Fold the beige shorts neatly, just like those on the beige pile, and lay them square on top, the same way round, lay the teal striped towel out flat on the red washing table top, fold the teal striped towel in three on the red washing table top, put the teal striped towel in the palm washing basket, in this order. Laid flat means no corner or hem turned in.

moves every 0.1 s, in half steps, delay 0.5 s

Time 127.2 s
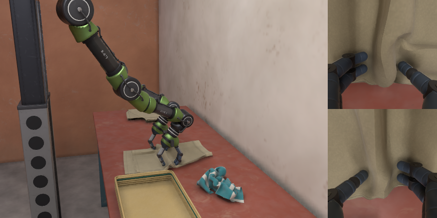C516 R509677634500600501596500529042t500471645i512530646m488529646e462575603 L496677680500600500404500471046t500532645i512469646m488469646e441574685

Ri500516503m500516503 Lt500519505i500485503m500485503
Rt500489502i500513502m500513502 Lt500514503i500488502m500488502
Rt500492501i500511501m500511501 Lt500510501i500490501m500491501
Lm500493500
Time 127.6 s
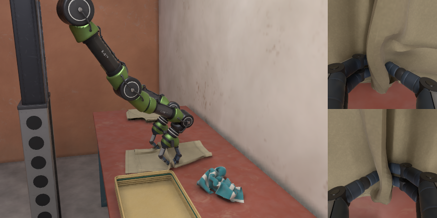C516 R509678634500600501596500529014t500486641i512517643m488516644e462575603 L496677680500600500404500471015t500514640i512483643m488482644e440574685

Rt500493500i500509501m500510500 Lt500507500i500492500m500492500
Rt500494500i500508501 Li500493500
Rt500492500i500510501m500510500 Lt500507499i500491500m500491500
Rt500493500i500509500m500507500
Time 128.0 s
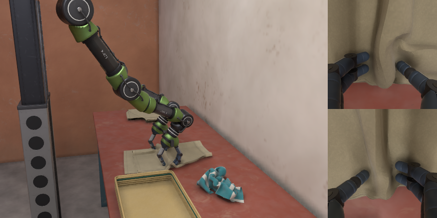C516 R509677634500600501596500529044t500469645i512530646m488530647e462575603 L496677680500600500404500471047t500533646i512469647m488469647e440574685

Rt500492500i500511500m500508500 Lt500507499i500491500m500491500
Rm500505500 Lm500492500
Rt500492500i500511500m500506500 Lt500506500i500490500m500490500
Lt500504500
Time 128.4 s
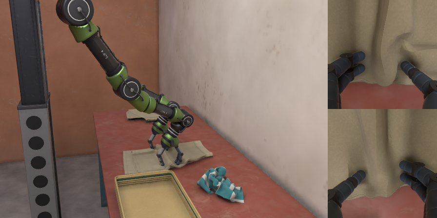C516 R509677634500600501596500529057t500463645i512536647m488538647e462575603 L496677680500600500404500471059t500540646i512463647m488463646e440574685

Rt500492499i500510499m500506499 Lt500505500i500490500m500490500
Rm500504499 Lt500503500
Rt500492499i500509499m500506499 Lt500505500i500492500m500490500
hold
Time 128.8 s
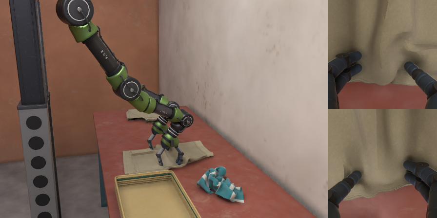C516 R509677634500600501596500529072t500455645i512544647m488546647e462575603 L496677680500600500404500471072t500546645i512457646m488457646e440574685

Rt500492500i500509500m500505500 Lt500506499i500493499m500492499
Ri500506500m500500501 Lt500504500
Rt500494500i500508500m500500501 Lt500506500i500493499m500493499
Ri500506500m500499501 Lt500504500m500495500
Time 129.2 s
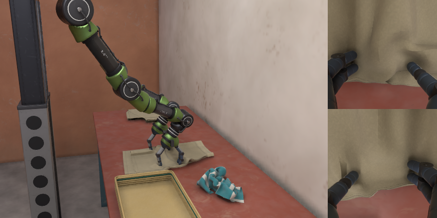C516 R509677634500600501596500529082t500450645i512550646m488550646e462575603 L496677680500600500404500471083t500550645i512449646m488450646e440574685

Rt500494500i500508500m500502501 Lt500506500i500494500m500494500
Rm500502500
Rt500497500i500504500 Li500497500m500497500
Rt500505501i500498501m500497500 Lt500496501i500504501m500503501
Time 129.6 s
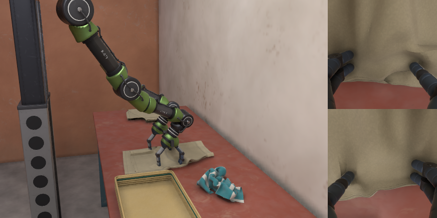C516 R509677634500600501596500529094t500444645i512555646m488554646e462575603 L496677680500600500404500471093t500555645i512445646m488445646e440574685

Rt500514501i500490501m500492500 Lt500487501i500511501m500510501
Rt500522501i500484501m500485500 Lt500478501i500518502m500517502
Rt500522500i500482501m500484500 Lt500475499i500520501m500520501
Rt500515499i500486500 Lt500483499
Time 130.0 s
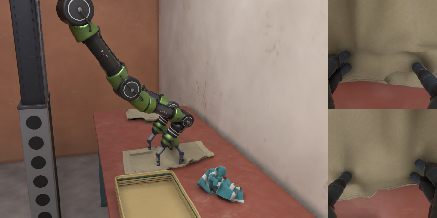C516 R509677634500600501596500529101t500439645i512560646m488554647e462575603 L496677680500600500404500471102t500559645i512440646m488440646e440574685

Rt500509498i500488499m500491499 Lt500490498i500512499m500512499
Rt500506499i500489499m500493499 Lt500494499i500511499m500511499
Rm500494499
Rt500502500i500493500m500496500 Lt500498500
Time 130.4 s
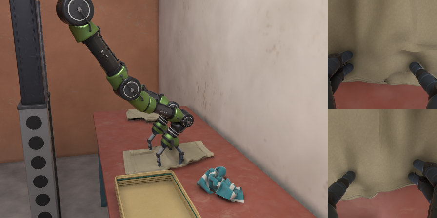C516 R509677634500600501596500529079t500453646i512553647m488545647e462575603 L496677680500600500404500471080t500547646i512450647m488449647e440574685

hold
hold
R496486498t500500501 L496488500500502500500i500502500m500502500
R498472498498498500500t500497501i500499500m500504501 L496472500500504500500t500504501i500498500m500498500
